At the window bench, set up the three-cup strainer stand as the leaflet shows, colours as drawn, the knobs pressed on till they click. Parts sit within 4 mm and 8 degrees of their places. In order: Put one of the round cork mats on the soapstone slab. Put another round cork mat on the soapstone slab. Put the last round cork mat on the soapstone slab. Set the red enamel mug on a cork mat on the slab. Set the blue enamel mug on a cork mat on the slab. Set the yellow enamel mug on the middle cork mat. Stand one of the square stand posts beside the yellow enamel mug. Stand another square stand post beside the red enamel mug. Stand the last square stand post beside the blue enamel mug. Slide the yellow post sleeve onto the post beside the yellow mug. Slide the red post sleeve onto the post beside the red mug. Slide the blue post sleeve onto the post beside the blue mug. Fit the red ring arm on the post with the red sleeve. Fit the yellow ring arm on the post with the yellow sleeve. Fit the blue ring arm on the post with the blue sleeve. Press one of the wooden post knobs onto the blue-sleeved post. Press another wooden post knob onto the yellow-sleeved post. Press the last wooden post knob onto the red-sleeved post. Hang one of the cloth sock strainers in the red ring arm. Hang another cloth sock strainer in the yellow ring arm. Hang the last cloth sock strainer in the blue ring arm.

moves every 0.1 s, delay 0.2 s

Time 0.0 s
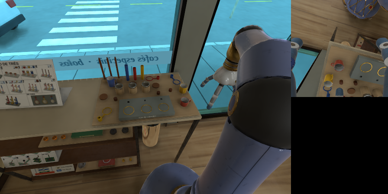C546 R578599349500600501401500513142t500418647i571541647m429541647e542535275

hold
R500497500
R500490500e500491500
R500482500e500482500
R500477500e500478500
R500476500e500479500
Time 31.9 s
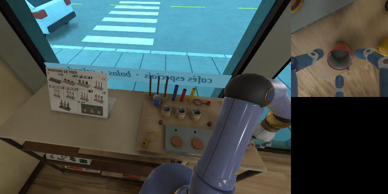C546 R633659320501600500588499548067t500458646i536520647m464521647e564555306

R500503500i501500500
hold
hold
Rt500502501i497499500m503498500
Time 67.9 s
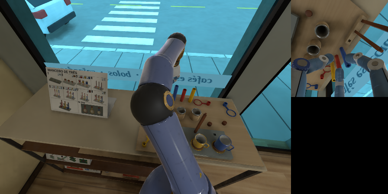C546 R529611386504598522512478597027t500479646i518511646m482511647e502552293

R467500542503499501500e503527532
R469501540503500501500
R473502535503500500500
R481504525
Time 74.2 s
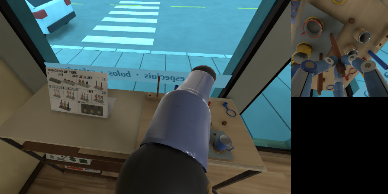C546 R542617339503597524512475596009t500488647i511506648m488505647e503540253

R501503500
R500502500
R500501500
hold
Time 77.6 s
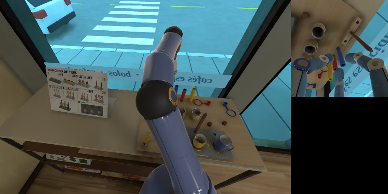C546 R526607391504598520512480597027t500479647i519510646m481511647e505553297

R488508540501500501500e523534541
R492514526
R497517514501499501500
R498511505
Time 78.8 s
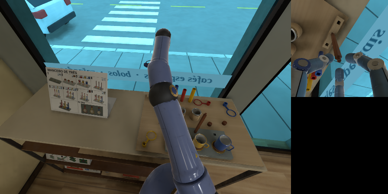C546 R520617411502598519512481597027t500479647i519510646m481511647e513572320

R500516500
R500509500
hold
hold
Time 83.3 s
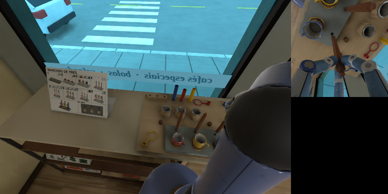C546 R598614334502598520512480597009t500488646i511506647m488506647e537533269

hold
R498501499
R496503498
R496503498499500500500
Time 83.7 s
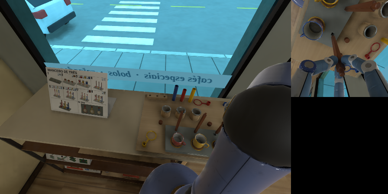C546 R598616334502598519512480597009t500488646i511506647m488506647e537533269

R497503498
R498502499e502499495
R499502500
R501502500
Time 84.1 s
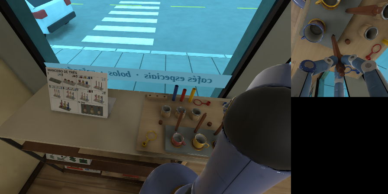C546 R596617333503598519512481597009t500488646i511506647m488506647e537533268

R501503500
R500503500
R501503500
hold
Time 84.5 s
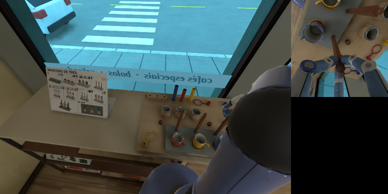C546 R596618333503598519512481597009t500488646i511506647m488506647e538533268

hold
R499502500
hold
R500501500
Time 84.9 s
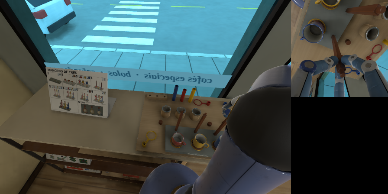C546 R597618333503598519512481597009t500489646i511506647m488506646e538533268

R500497500
R500494499
R500494499
hold
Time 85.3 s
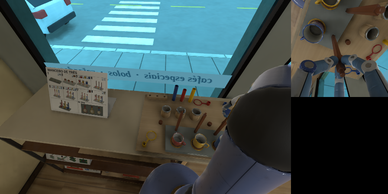C546 R596618333503598519512481597009t500489646i511506647m488506646e538533268

hold
hold
R499501500
R498502500
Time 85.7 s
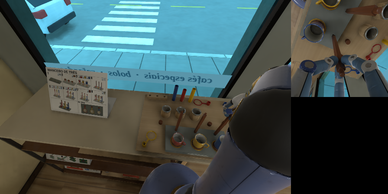C546 R597617333503598519512481597009t500488646i511506647m488506646e538533267

R499502501
R500502500
R501502500
R501503501
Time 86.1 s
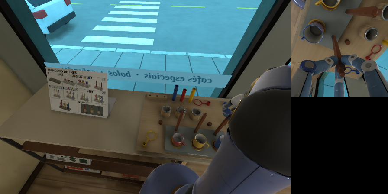C546 R596617333503598519512481597009t500488646i511506647m488506646e538533267

R501503501
R500503500
hold
hold
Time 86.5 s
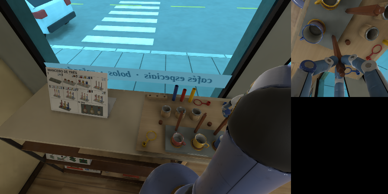C546 R596619333502598519512481597009t500488646i511506647m488506646e538533268

hold
R502504501500499501500
R504509502499499502500e501503515
R504512502e501503515
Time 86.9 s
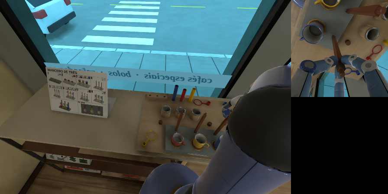C546 R596619333502598519512481597009t500488646i511506647m488506646e538533268

R501512501
R500507499
hold
hold
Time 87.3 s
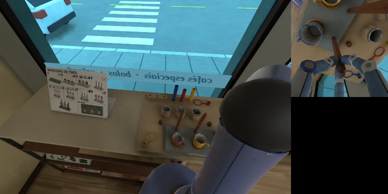C546 R597624334500598517512483598009t500488646i511506647m488506646e538534274

hold
R500500501500499500500t500500501i499500500m501500500
Rt500501500i499500500m501500500
Rt500499500i501500500m499500500
R500499500t500498499i501500499m499501499
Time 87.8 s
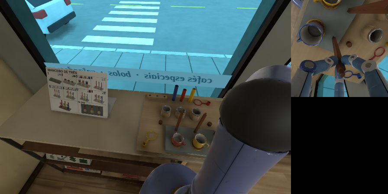C546 R597624334500598518511482598010t500488647i512506647m488506647e538535274

R500490500t500497499i501501499m498501499
R500479500t500497500i502502500m498502500
R500468500t500492500i507505499m493504500
R499462502t500488500i510506499m490506500
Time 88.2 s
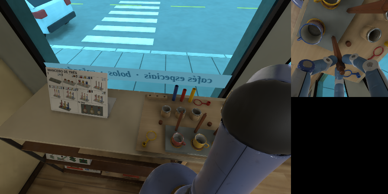C546 R597621334501598518511482598014t500486646i514507647m486507646e539534273

R497470510499501500500m492505500
R495484521498500500500t500494500i505503500
R492500535497500500500
R491512544498500500500e482518554
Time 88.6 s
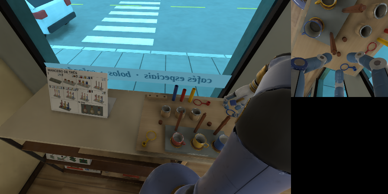C546 R596607338501599517511483598036t500474646i523513646m477513646e538534272

R490517547498500500500e487522553
R489518549498500500500
R489520550498500500500
R490520550498500499500
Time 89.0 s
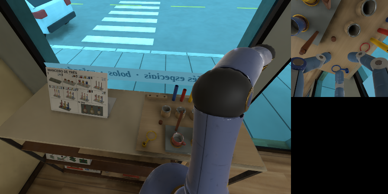C546 R592613355501599512511488599037t500473646i523513646m476514647e533540290

R489519551499500499500
R489518551499500500500e505533538
R489518551498500500500e509537537
R489519550498500500500e514539534
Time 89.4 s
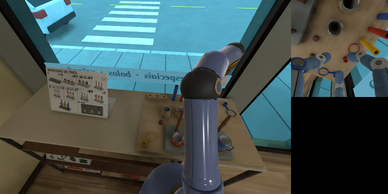C546 R587621377501600508511492599037t500473646i523513646m476514647e534553308

R490518548499500500500e518540530
R491516543500500500500e523540526
R493514531500500500500
R496511519
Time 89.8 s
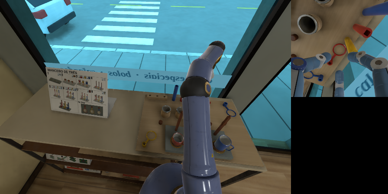C546 R583629398501600504512496599037t500473646i523513646m476514647e540570324

R498506509
hold
hold
hold
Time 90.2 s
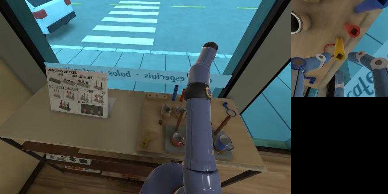C546 R581633405501600503512497599037t500473646i523513646m476514647e547581329

hold
R500499500
hold
R501499500
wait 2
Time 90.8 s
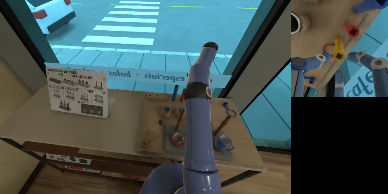C546 R581633405501600504512496599037t500473646i523513646m476514647e546580329

hold
R498508500499500500500
R498516500
R499519500
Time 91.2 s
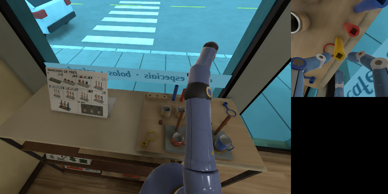C546 R581633405501600504512496599037t500473646i523513646m476514647e547580329

R500516499
R500509499
R500503500
hold
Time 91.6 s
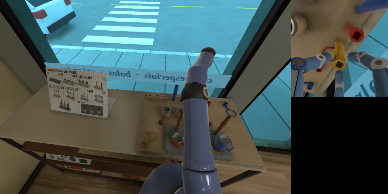C546 R581641405501600503512497599037t500473646i523513646m476514647e544582330

R500500500
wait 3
R499500499
hold
R500500500
hold
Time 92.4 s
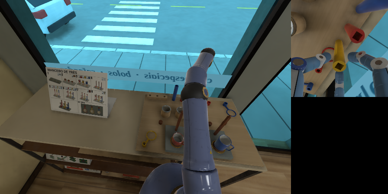C546 R580641405501600503512497599037t500473646i523513646m476514647e544582330

hold
Rt500505500i496498500m505497500
Rt500510500i491495500m509495500
Rt500506498i492496497m508495497
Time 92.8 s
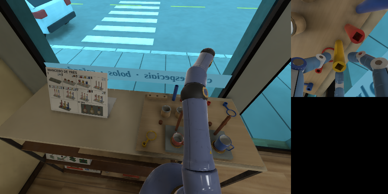C546 R580641405501600503512497599037t500474646i523513646m476513647e544582330

Rt500500501i499500500m501499500
Rt500499500i499500500m501500500
Rt500510497i488493495m513493495
Rt500521490i476486486m524486485
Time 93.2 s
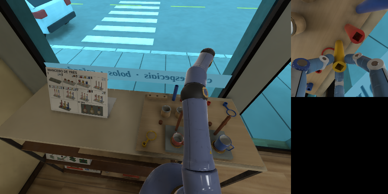C546 R580641405501600503512497599025t500479646i518510646m482510646e544582330

Rt500525486i470483479m530483478
R500495500t500523487i473485481m527484480
R500486500t500521489i475485483m525485483
R500480499t500519490i477486484m524486484
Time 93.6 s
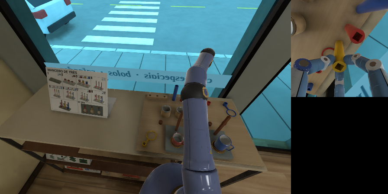C546 R580641405501600503512497599018t500482645i514509645m485509645e544582330

R500477499
R499475497t500518490i478487485m523487485
R498473492
R496468485t500518491i478487486
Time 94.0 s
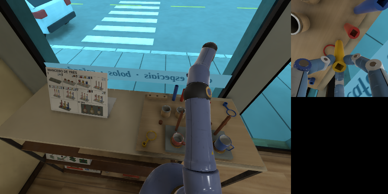C546 R580632404501600503512497599018t500482645i514509645m485509645e546580329

R495461478
R494459472
R494461466e479468478
R494465462499499500500i479487486m522487486
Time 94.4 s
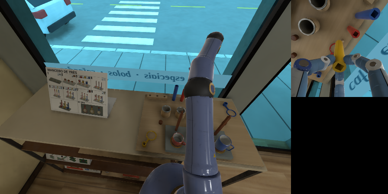C546 R579617397501600504512496599018t500482645i514509645m485509645e543571324

R493469458
R493474455
R493477453
R493479452
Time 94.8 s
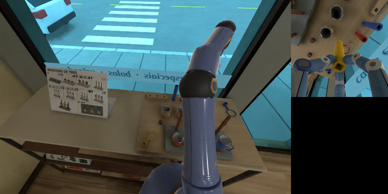C546 R576603380501600504511496599018t500482646i515509645m485509645e534556312

R493480452e490474456
R493480452
R492479452
R493480454
